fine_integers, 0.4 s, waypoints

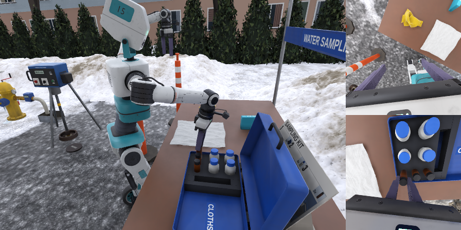R 253 -484 114, -12 13 -98, -74 -67 0, 27. L 386 213 465, 0 0 -100, 0 -100 0, 128. Base. Camera -165 -1213 667, 34 85 -42, 92 -39 -5
25307,-48426,11404,-27956,12456,2467,2680,38577,21274,46490,31406,19,4,12800,0,0,0

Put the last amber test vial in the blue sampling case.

25317,-48414,10348,-27959,12455,2453,2305,38575,21294,46490,31406,19,2,12800,-2,-3,1
